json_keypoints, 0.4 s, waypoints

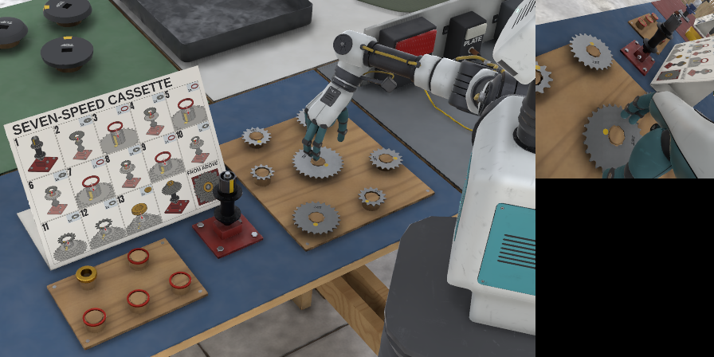R 360 -556 63, -1 -3 -100, 52 85 -3, 72, tips 15 4 125, 24 91 126, 6 91 125, -10 40 66, -21 39 59. Base. Camera 120 1005 1296, 18 -74 -65, -97 -26 3
{"arm": {"points": [361.0, -552.4, 182.5, 335.4, -595.1, 64.0, 383.6, -516.5, 61.1], "thumb": [15.1, 3.9, 125.0], "index": [23.7, 91.4, 125.9], "middle": [6.1, 90.8, 125.3], "ring": [-9.6, 40.4, 66.1], "little": [-21.2, 39.1, 59.5]}, "base": [0.0, 0.0, 0.000]}

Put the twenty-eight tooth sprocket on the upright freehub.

{"arm": {"points": [361.0, -551.9, 168.5, 334.9, -596.0, 50.1, 384.1, -515.6, 46.9], "thumb": [15.2, 2.2, 124.9], "index": [23.7, 92.1, 125.9], "middle": [6.1, 91.7, 125.3], "ring": [-9.7, 40.6, 66.6], "little": [-21.5, 39.4, 59.2]}, "base": [-0.3, 0.0, 0.001]}
